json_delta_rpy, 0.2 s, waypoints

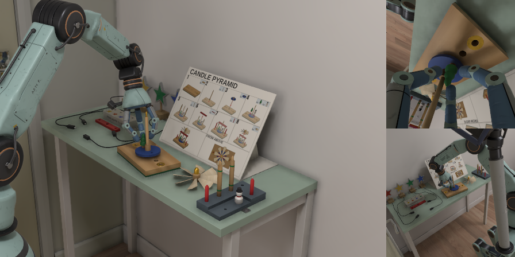R 487 82 72, -7 -39 -92, 100 -5 -5, 31, tips 0 -24 146, 20 12 147, -20 12 146. Base. Camera -440 -1146 724, 63 68 -38, 74 -67 2

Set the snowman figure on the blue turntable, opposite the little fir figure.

{"arm": {"position": {"x": 3.8, "y": -2.0, "z": 24.4}, "thumb": {"thumb_x": 0.0, "thumb_y": 0.1, "thumb_z": 0.0}, "index": {"index_x": -0.1, "index_y": 0.1, "index_z": 0.0}, "middle": {"middle_x": -0.6, "middle_y": -0.1, "middle_z": 0.0}}}
